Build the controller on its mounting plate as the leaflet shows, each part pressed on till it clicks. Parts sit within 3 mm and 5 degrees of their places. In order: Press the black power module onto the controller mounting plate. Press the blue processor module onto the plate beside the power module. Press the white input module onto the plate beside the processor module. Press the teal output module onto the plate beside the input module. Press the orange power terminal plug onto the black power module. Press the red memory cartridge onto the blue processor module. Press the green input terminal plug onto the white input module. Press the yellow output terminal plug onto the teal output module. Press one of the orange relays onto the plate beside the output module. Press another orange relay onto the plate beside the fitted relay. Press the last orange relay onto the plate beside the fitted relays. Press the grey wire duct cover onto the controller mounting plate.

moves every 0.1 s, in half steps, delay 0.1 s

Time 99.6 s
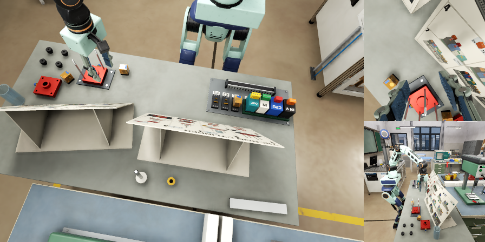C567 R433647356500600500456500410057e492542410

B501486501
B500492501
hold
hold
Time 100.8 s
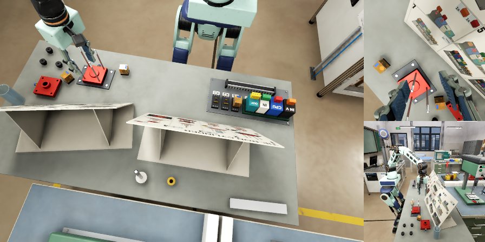C567 R417646360500600500453500412057e482544411

R409500535500510500500
R411506534500512500500
R415516532499510502500
R426540527501508503500
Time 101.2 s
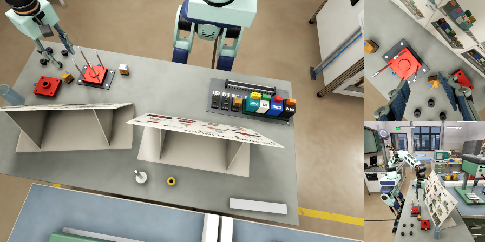C567 R398646368501600500446500416057e471555413

R439564522501506503500
R455582516499504502500
R468588512499504502500
R480582508
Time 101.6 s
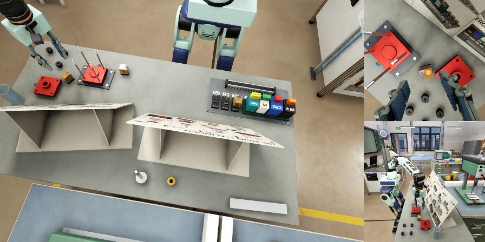C567 R385664373501600500442500418057e460573413

R488570504
R494554501
R498538499
R500518500
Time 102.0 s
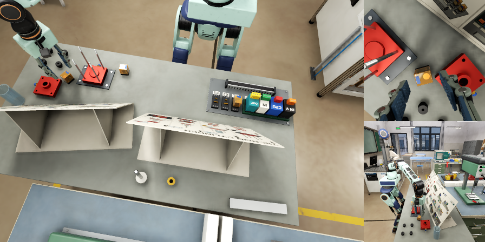C567 R383675373500600500442500419057e457579412

R500506500
R500500500
hold
R500502500
R501520503
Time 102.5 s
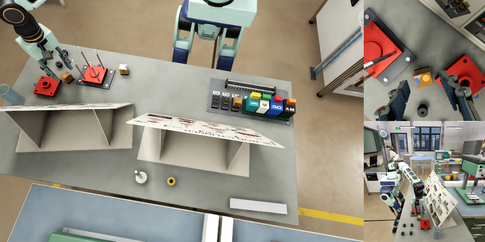C567 R383677373500600500442500419057e457580412

R502542504500498500500
R502548504
R501540503
R500524500
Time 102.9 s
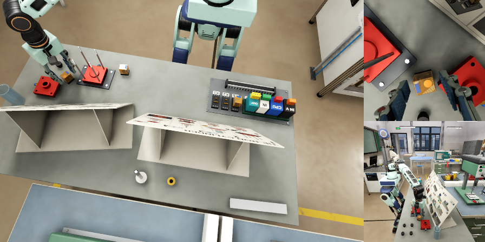C567 R383685374500600500443500418057e456583412

hold
hold
R504514505502500497460
R504512505502500497460
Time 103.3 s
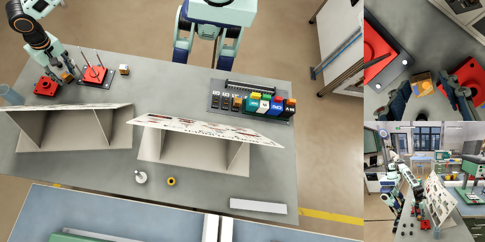C567 R383685373498600499443498418057e456583412

R504512505505500496460
R505514506505500496460
R506516509503500495460
hold
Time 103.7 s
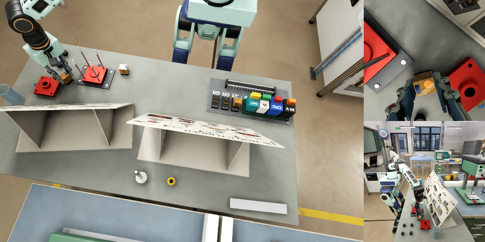C567 R383685373498600499443498418033e456583412

hold
hold
R505506506
R505486506
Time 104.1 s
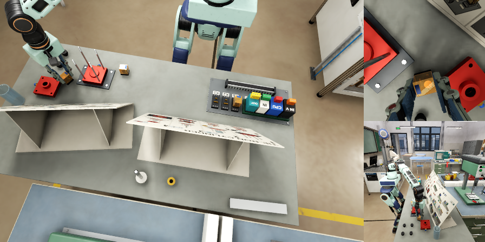C567 R383685373498600499443498418033e456584412

R505454503
R503414499
R509392497
R518382495
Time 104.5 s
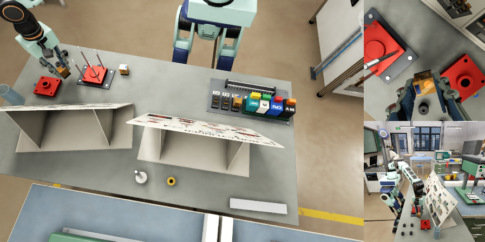C567 R384672374500600500443500418033e458578413

R531384494
R543388493501498498500
R558410493501496498500
R569438491501496498500
